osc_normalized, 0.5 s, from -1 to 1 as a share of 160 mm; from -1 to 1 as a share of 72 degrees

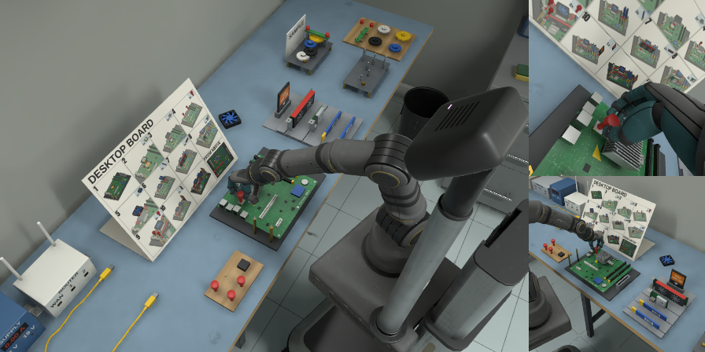R 443 185 74, -2 0 -100, 98 19 -2, 14, tips 12 27 105, 21 53 105, 5 54 104. Base. Camera -167 650 1157, 45 -41 -79, -67 -74 0

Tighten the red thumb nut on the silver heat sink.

[0.004, 0.007, 0.010, 0.000, -0.005, -0.805, 1.00, 0.000, 0.000, 0.000, 0.000, 0.000, 0.000, 0.000, 0.000, 0.000, 0.000, 0.000, 0.000]
